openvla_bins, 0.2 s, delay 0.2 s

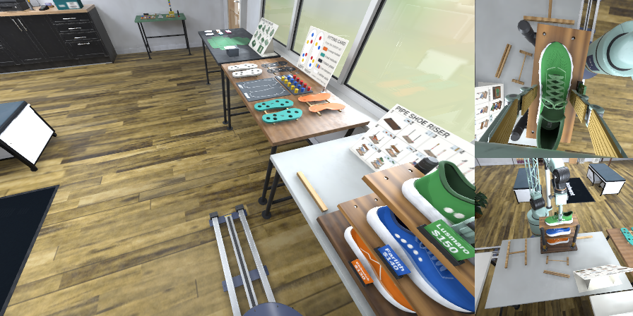R 477 122 331, 0 67 74, -95 22 -20, 90. Base. Head 37 48. Camera 731, 0 -67 -74

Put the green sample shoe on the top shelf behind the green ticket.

127 119 118 128 128 128 131 128 128 128 128 128
